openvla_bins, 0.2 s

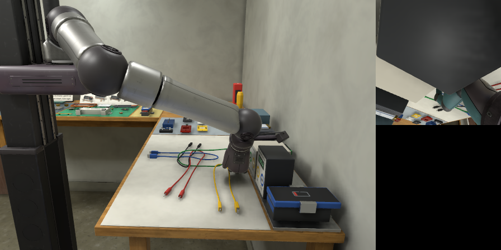R 166 104 859, 8 -4 100, -7 100 4, 0, tips 15 38 106, 19 52 109, 7 45 62, -10 43 56, -22 41 51. Base. Camera 377, 0 -96 -27

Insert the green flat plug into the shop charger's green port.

129 128 127 128 128 128 1 128 128 128 128 128 128 128 128 128 128 128 128 128 128 128 128 128 128
